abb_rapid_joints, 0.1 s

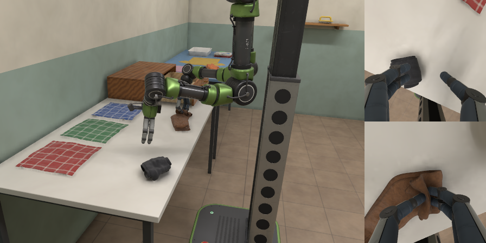R joints 22 -12 98 37 -85 89, 380 -280 28, -2 -4 -100, -42 -91 5, 2, tips 0 -7 140, 12 11 144, -12 12 144. L joints 33 -11 114 42 -101 85, 396 332 137, 13 5 -99, 36 -93 0, 59, tips 0 39 146, 12 -38 147, -12 -38 146. Torso joints 751. Base. Camera 30 1386 642, 19 -91 -37, -98 -22 3
T_ROB_R: MoveAbsJ [22.4,-12.0,97.6,37.3,-85.2,89.2], vmax, fine, tool0;
T_ROB_R: g_MoveTo 2.0;
T_ROB_R: Set_thumb [0.0,-7.4,140.2];
T_ROB_R: Set_index [11.5,11.3,143.9];
T_ROB_R: Set_middle [-11.5,12.1,144.1];
T_ROB_L: MoveAbsJ [32.6,-11.0,113.9,41.6,-100.8,84.7], vmax, fine, tool0;
T_ROB_L: g_MoveTo 59.4;
T_ROB_L: Set_thumb [0.0,38.9,145.7];
T_ROB_L: Set_index [11.5,-37.8,147.0];
T_ROB_L: Set_middle [-11.5,-37.5,146.5];
Set_torso [751.4];
Set_base [0.0,0.0,0.0];

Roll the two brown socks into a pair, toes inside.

T_ROB_R: MoveAbsJ [24.2,-12.0,97.4,38.7,-86.0,87.5], vmax, fine, tool0;
T_ROB_R: g_MoveTo 0.0;
T_ROB_R: Set_thumb [0.0,11.4,129.9];
T_ROB_R: Set_index [11.5,-7.8,135.3];
T_ROB_R: Set_middle [-11.5,-6.0,135.8];
T_ROB_L: g_MoveTo 59.5;
T_ROB_L: Set_thumb [0.0,38.6,145.7];
T_ROB_L: Set_index [11.5,-38.2,147.0];
T_ROB_L: Set_middle [-11.5,-37.9,146.5];
Set_base [0.0,0.2,0.0];
